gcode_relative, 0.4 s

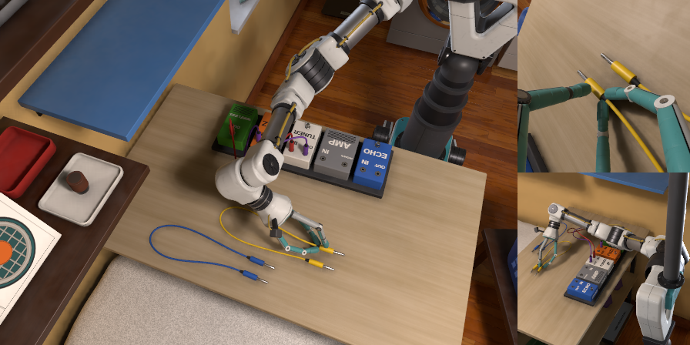R 714 -238 809, -3 68 -73, 3 -73 -68, 15, tips 0 -24 200, 8 3 201, -8 3 201. Base. Camera 1167 -190 1842, -49 -21 -84, -37 93 -2

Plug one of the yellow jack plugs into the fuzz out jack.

G91 G1 X-9.2 Y-9.7 Z78.2 A-10.3 B-17.0 C10.0 S0.0
